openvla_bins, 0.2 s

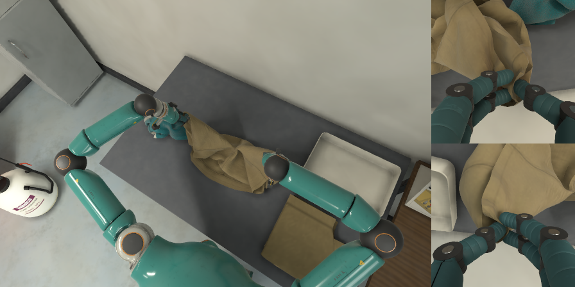R 215 56 994, 19 -5 98, -97 -19 18, 0, tips 0 -5 144, 12 4 147, -12 6 146. L -124 -102 1101, 44 10 89, -59 -71 37, 0, tips 0 19 143, 12 3 145, -12 3 143. Base. Camera 1170, -10 -39 -92

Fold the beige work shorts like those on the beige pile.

134 124 145 126 128 128 0 128 128 128 128 128 128 128 128 128 135 125 145 126 126 129 0 128 128 128 128 128 128 128 128 128 128 128 128
